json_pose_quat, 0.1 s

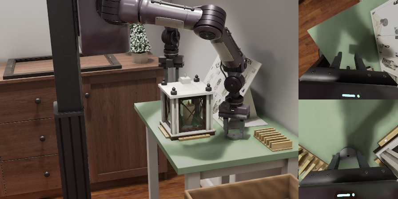R 506 -180 16, 0 -1 -100, -76 65 -1, 49. L 370 227 132, 0 0 -100, 89 -46 0, 38. Base. Camera -124 -1646 682, 19 93 -31, 98 -21 -4
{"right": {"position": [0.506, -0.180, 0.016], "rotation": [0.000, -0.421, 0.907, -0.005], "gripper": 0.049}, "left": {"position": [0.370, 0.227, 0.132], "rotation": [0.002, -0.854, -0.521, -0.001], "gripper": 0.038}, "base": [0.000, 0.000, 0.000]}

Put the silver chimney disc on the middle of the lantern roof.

{"right": {"position": [0.506, -0.180, 0.019], "gripper": 0.039}, "left": {"position": [0.370, 0.228, 0.132]}}
